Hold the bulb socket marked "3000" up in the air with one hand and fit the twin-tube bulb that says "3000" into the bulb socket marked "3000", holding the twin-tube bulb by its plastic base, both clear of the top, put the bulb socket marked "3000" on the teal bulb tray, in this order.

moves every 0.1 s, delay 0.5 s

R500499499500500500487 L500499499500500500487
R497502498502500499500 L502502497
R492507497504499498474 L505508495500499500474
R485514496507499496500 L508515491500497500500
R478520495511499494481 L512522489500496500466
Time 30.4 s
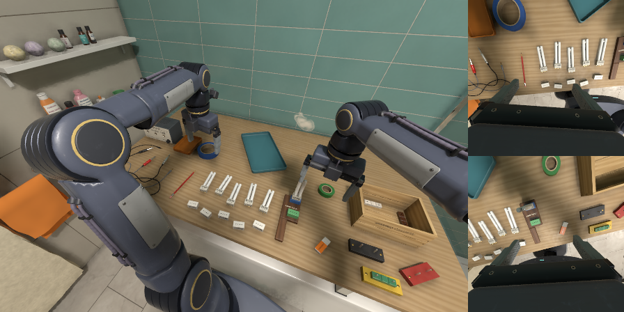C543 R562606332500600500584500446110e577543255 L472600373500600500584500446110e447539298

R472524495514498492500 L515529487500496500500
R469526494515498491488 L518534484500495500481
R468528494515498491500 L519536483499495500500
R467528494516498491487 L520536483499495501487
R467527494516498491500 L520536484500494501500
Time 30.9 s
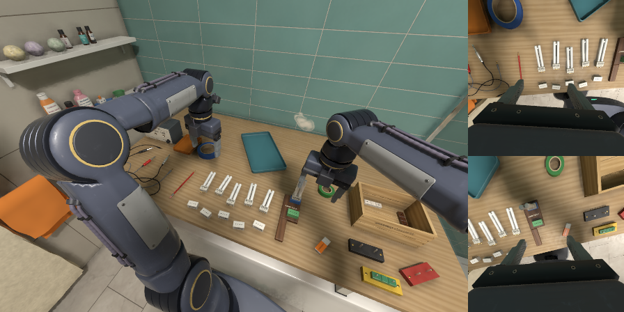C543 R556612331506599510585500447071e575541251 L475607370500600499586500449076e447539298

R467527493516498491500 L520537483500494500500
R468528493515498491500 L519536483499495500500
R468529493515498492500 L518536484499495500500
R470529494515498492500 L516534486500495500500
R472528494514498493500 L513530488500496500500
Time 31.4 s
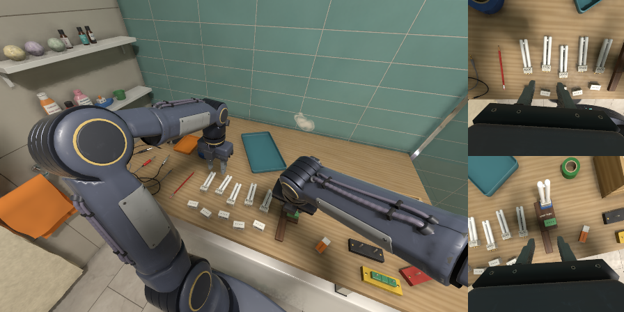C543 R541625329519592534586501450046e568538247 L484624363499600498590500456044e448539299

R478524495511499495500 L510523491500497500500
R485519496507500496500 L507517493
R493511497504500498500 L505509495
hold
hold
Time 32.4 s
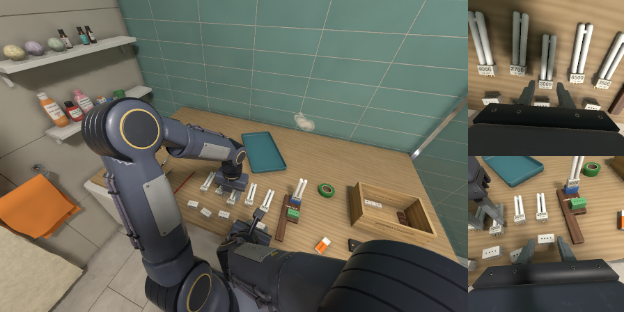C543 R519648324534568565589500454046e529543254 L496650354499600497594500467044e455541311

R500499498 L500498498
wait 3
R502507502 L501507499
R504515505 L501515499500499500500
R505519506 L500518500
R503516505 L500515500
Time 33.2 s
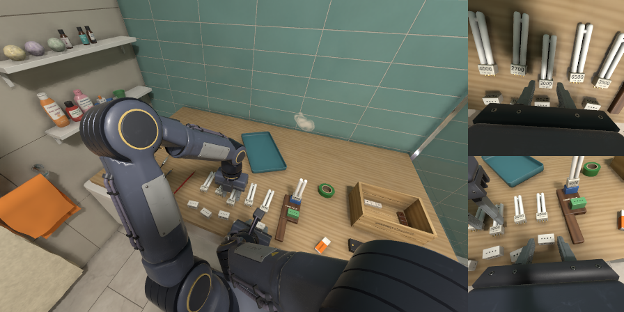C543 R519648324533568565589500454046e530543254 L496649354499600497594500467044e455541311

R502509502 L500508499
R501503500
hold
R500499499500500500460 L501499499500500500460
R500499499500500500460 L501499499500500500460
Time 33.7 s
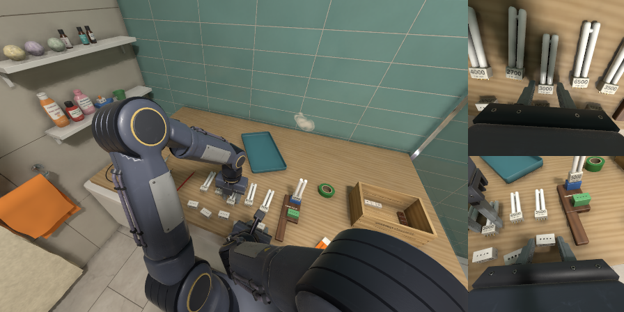C543 R521654327534568565589500454046e526546258 L496656354499600497595500468044e457543315

R500499499500500500460 L500499499500500500460
L500499499
R500500498500500500460 L500499499500500500462
R501500499500500500490
R501500499500500500490
R501500499500500500490
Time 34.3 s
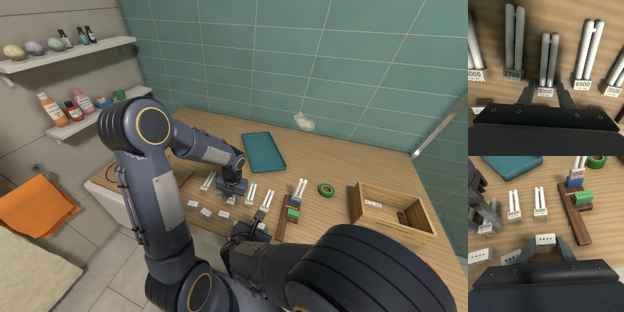C543 R521655327534568565589500454046e525547259 L496657354499600497595500468044e457543316

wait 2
R500498499 L501498499
R500493499500499500500 L501490499501502498500
R500485500501497500500 L502480499501504496500
R499476501501494501500 L503468499501508493500
R499469503500492502500 L506460499502511491500
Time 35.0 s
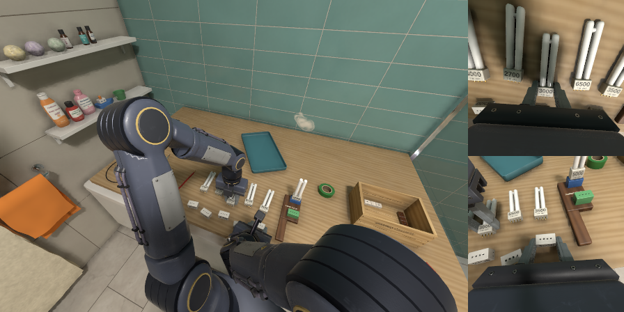C543 R521655327533568565589500454039e525547259 L496657354499600496595500468032e458543316

R500467505499489502500 L508461499503512489500
R501471506498487502500 L510468498503513488500
R500475507497485503500 L512474499503514487500
R500477507496485503500 L513477499503514487500
R500479507496485503500 L512479498503514488500
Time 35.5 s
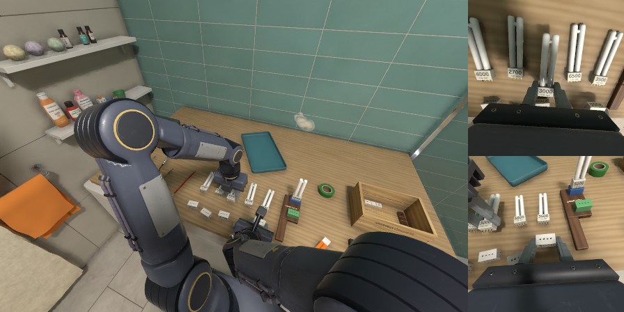C543 R521646328527569568592501461039e533542254 L497644354508600499590492458032e451540306

R500479507496485503500 L512479498503514488500
R500478508497485503500 L512478497503514487500
R500479507499485503500 L512478498503514487500
R500481507500485503500 L512478497503514487500
R500482507501484504500 L512478497503514487500
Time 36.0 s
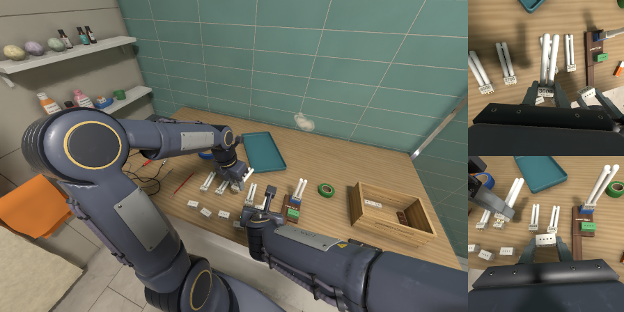C543 R520633332506573568599504486039e551537247 L503631354530595499573477436032e446538297

R500483507502485504500 L512478497503514487500
R500484508503485504500 L512478497503514487500
R500486507504485504500 L511478497503513488500
R500487507505486505500 L511478497503513488500
R500488506506487505500 L511478496503514487500
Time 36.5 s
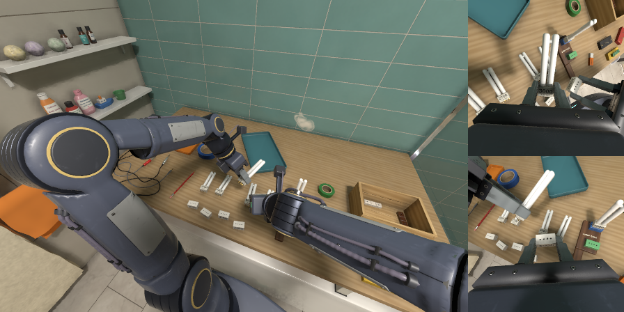C543 R520623337484575564599510513039e568537245 L509620353550586494548466419032e445538293

R499490506507487505500 L510478496502514487500
R499491506507487505500 L510478496502514487500
R500491506507487505500 L511478496503514488500
R500491505508487506500 L511478496503514488500
R499491505508487506500 L510478496503514487500
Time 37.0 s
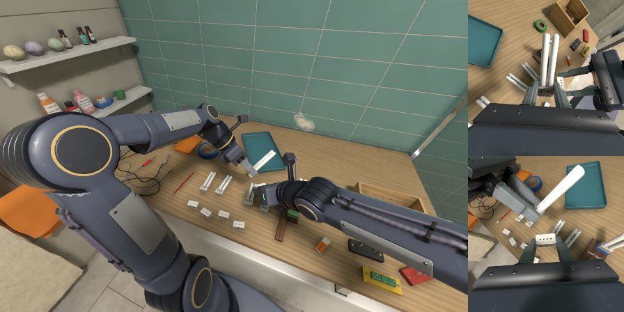C543 R520616341463569563592516536039e581541246 L515609352565575485521464409032e445538294

R499491505508487506500 L509477496503514487500
R500491505507488506500 L509479495503513487500
R500491505507488506500 L508484495502513487500
R500491505508488506500 L507492495502514487500
R500492504507489505500 L504502494503513488500
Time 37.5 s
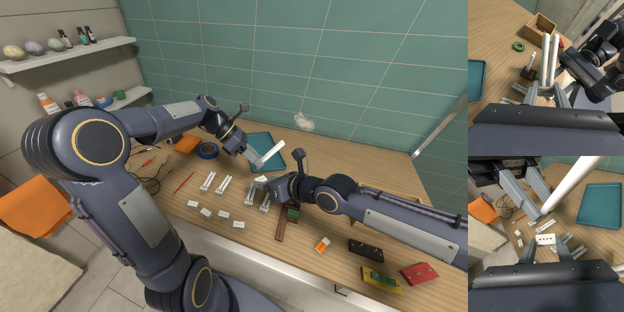C543 R520611344441555559577518561039e604557253 L521597351575558469485469406032e447539300

R500493503506491504500 L502510493503512489500
R500494501505493503500 L500512494502509492500
R500496501503495503500 L500510496501506495500
L500505497
L500501498500501499500
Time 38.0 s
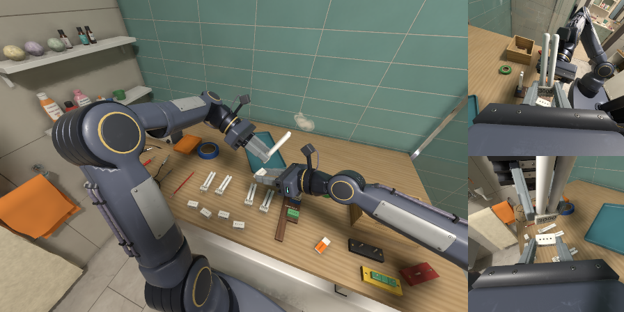C543 R520607347424541551560516578039e619580261 L524591348577543452457480412032e449541308

hold
hold
L499501499
L498503499
L498504499501500500500
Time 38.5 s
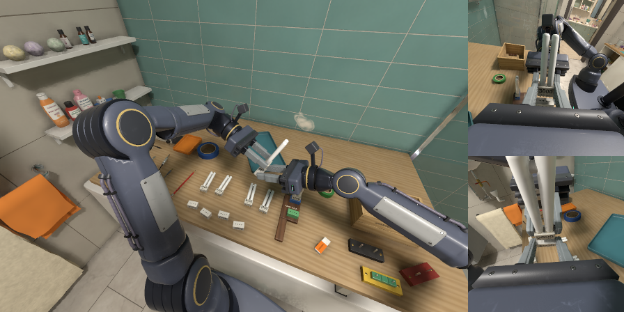C543 R520605348419535546554514583039e621589265 L525595347575537446447486416032e450543313

L498503498
L499502498
L499502499
L498503500
L498503500
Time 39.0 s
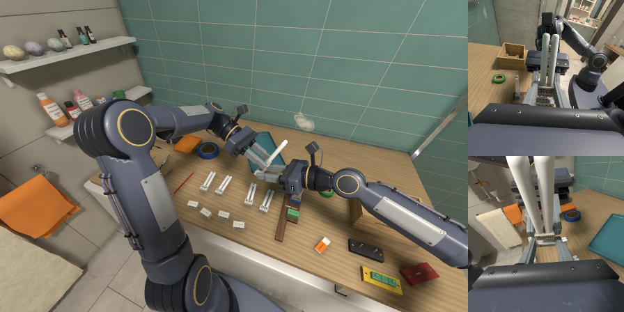C543 R520605348419535546554514583039e621589265 L524596347575537446447486417032e450543313

L497505500
L496507500
L495510500
L494512501
L494512501
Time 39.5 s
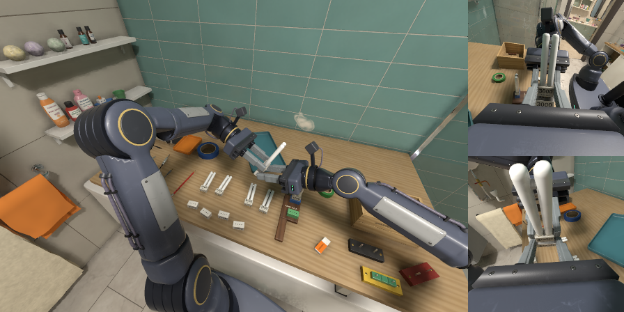C543 R520606348419536546554514583039e621589265 L523598347576537446446487417032e450544313

L494512501
L494511501
L496508501
L498503501
L500497500
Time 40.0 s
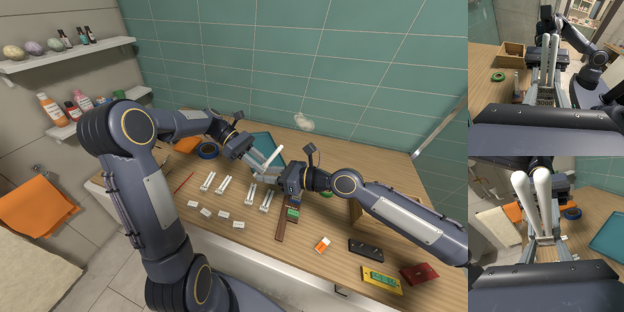C543 R519608348419538545553515583039e621588265 L522600347576535445446487417032e450544315

L502493499
L503491498
L503493498
hold
L501497499
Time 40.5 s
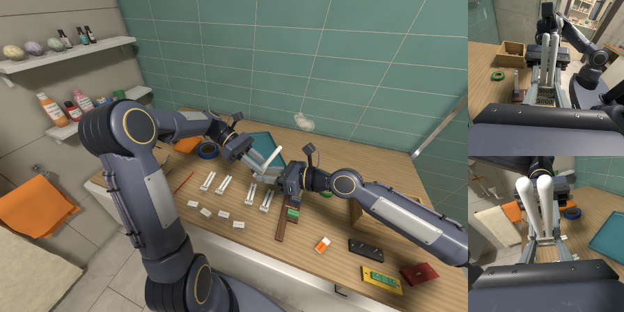C543 R519607348419537546554514583039e621588265 L522601347576535445446486417032e450544315

hold
hold
hold
L500500499500500500510
L499502499500500500515
hold
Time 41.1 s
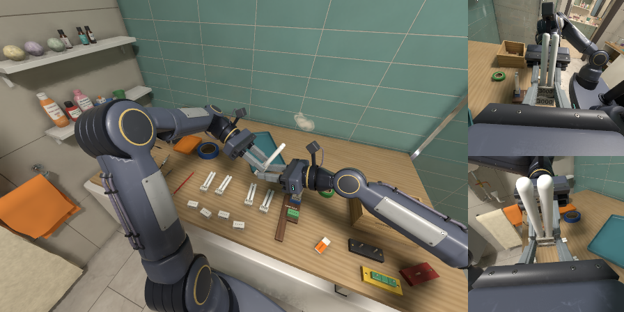C543 R520605348419535547554514583039e621589264 L523598347575538446447486417032e450544314

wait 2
L498499500500500500514
L492496504
R500500500 L485492509
R501501506500503499500 L476486516
R502503514499506498500 L470480521
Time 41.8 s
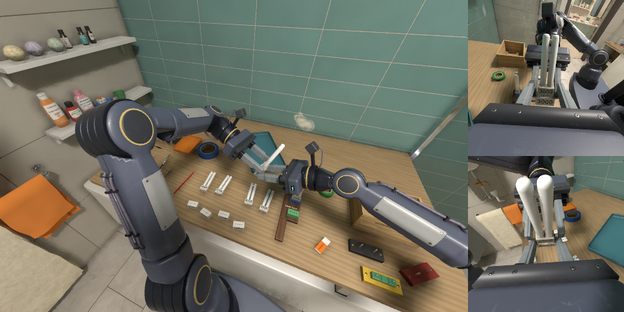C543 R520605348419535546554514583039e621589265 L523599347575538446446486417047e450544314

R504505524497510496500 L467475522
R506507531496514495500 L471473518
R507507537496516495500 L478476513
R508508540495518495500 L486482508
R509509541495518495500 L494491503
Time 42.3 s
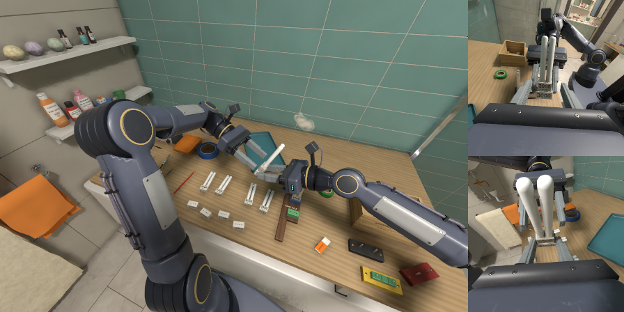C543 R520606350420536548556514582039e620586265 L515595353575538446447486417061e449545315

R510508540495518494500
R510508539495518494500
R509508540496519494500e452482518
R509508540496519495500e452489521
R510509538495518495500e452496522
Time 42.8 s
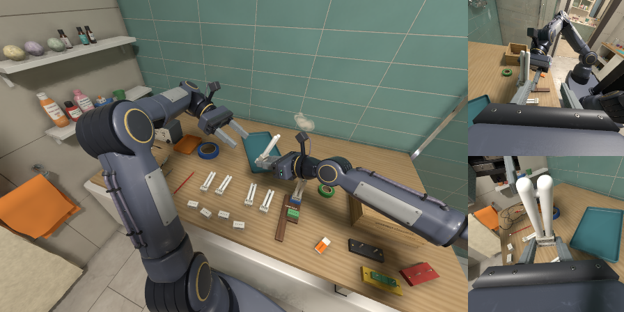C543 R523611369439547564576515563039e604569271 L503584361575538446447486417061e448546316

R510512538495518494500e451504525
R509519537495518494500
R509529535496517495500
R508539532497515495500
R507547524497512496500
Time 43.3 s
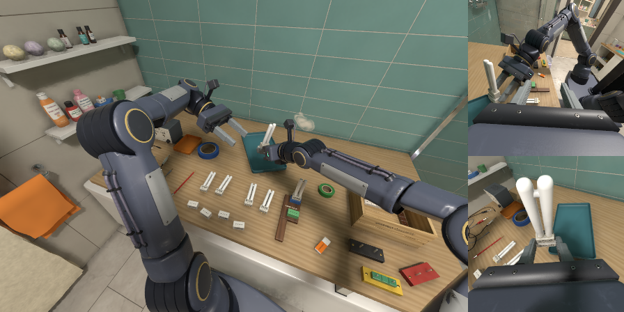C543 R528616390466558574593511534039e580562280 L503584361575537446447486417061e448546316

R505549517498509497500
R504546512499507498500 L500498498
R502539508499505499500
R502529505499503499500
R502521503499502499500
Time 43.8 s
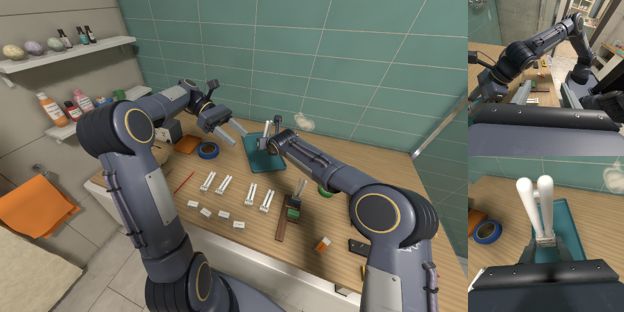C543 R532630409494566575600503505039e559574294 L503584361575537446447486417061e448546316

R501510501
hold
hold
hold
hold
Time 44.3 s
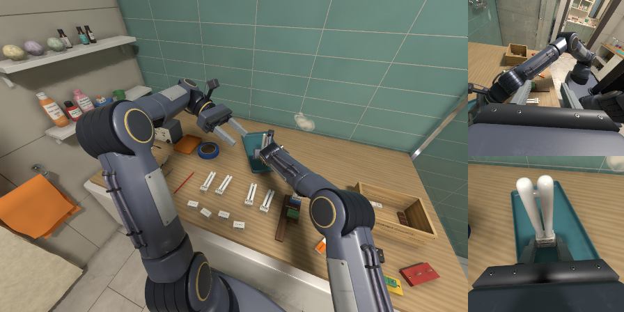C543 R534650415503568573600500496039e552586301 L503583360575537446446486417061e448546316

hold
L501500498
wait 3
R500501498
R500504498
R500505498
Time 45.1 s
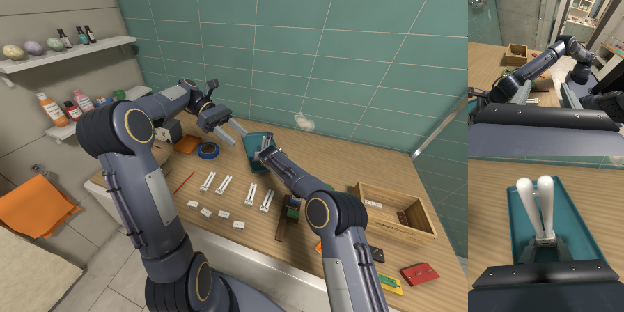C543 R534652416504568573600500495039e552587301 L503583360575537446447486417061e448546316

R500504498500501500521
R500502498
hold
hold
hold
hold
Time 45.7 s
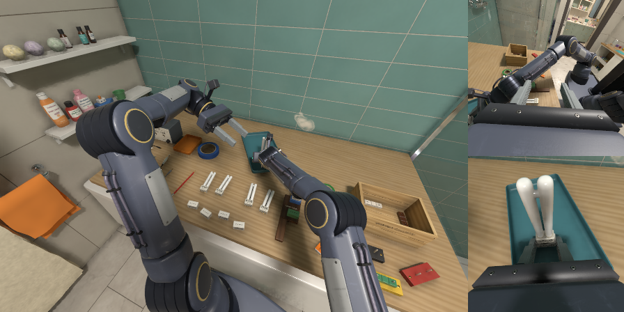C543 R534654415504568573600500495039e551587301 L503584360575537446446486417061e448546316

R500498498
R500494494
R500488488
R499479480
R499474474
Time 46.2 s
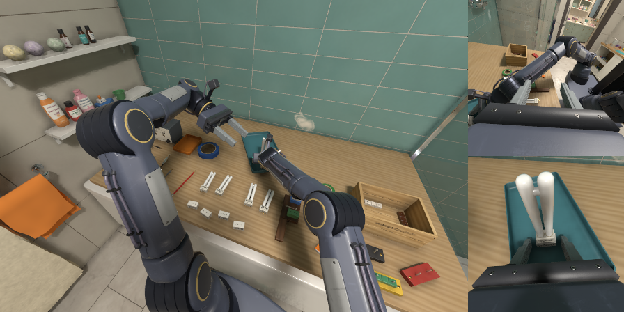C543 R534655415504568573600500494060e551587301 L503584360575537446446486417061e448546316

R498466471
R498463472
R499463475500500500500
R500468478e509476481
R499476484
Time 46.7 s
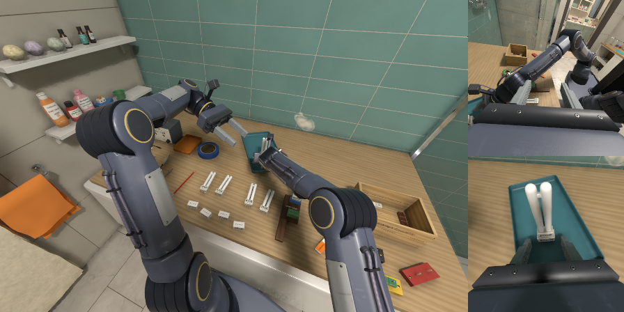C543 R533647408504568573600500494060e551576296 L503584360575537446446486417061e448546316

R500483489
R499491494
R500496497
hold
hold
